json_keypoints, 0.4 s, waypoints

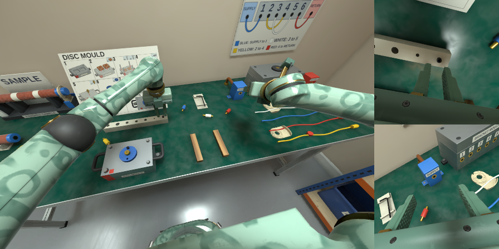R 553 -389 173, 76 -32 -56, -39 -92 -1, 77. L 607 16 66, -2 0 -100, -1 -100 0, 22. Base. Head -12 51. Camera 184 -16 487, 62 -13 -78, -21 -98 0
{"right": {"points": [461.5, -351.2, 240.3, 572.1, -344.5, 173.3, 533.9, -434.0, 171.9]}, "left": {"points": [608.6, 16.6, 186.1, 606.6, -4.4, 66.2, 606.9, 37.4, 66.1]}, "base": [0.0, 0.0, 0.000], "head": [-0.208, 0.889]}

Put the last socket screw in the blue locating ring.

{"right": {"points": [461.5, -351.2, 240.2, 572.1, -344.4, 173.2, 534.0, -433.9, 171.7]}, "left": {"points": [611.4, 13.9, 185.3, 610.9, -7.4, 65.3, 611.0, 34.4, 65.2]}, "base": [0.0, 0.3, 0.000]}
